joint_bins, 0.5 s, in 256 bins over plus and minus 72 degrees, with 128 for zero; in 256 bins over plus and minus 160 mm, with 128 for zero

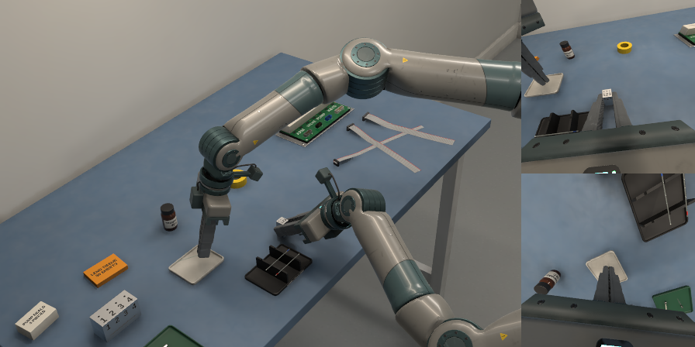R joints 100 23 -121 53 -70 60 -160, 852 -265 39, 25 4 -97, -10 99 1, 1. L joints 60 -8 -71 81 -153 61 35, 667 -321 23, 53 -59 -62, -74 -67 0, 20. Torso joints 661. Camera 815 817 1030, -7 -80 -60, -99 14 -6

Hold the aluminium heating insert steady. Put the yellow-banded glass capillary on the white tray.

127 129 130 128 126 128 128 10 128 128 128 128 128 128 128 31 128
